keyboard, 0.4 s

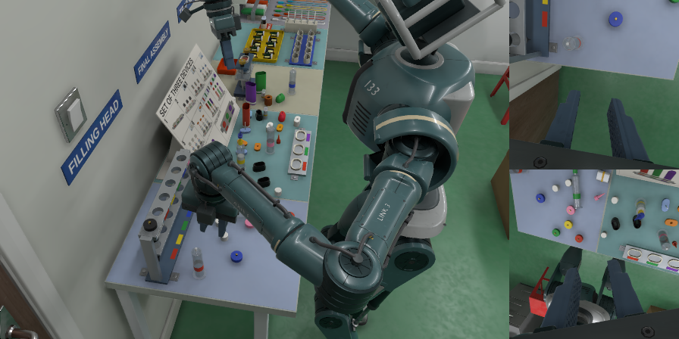R -64 571 1007, 16 96 -25, -22 28 94, 29. L -86 727 591, -6 99 10, 96 8 -28, 30. Base. Camera 991, 0 69 73, 100 0 0

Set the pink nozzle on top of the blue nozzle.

R> a5 f88 s23 e20 l8 L> a7 r49 s71 k5 e10 l2
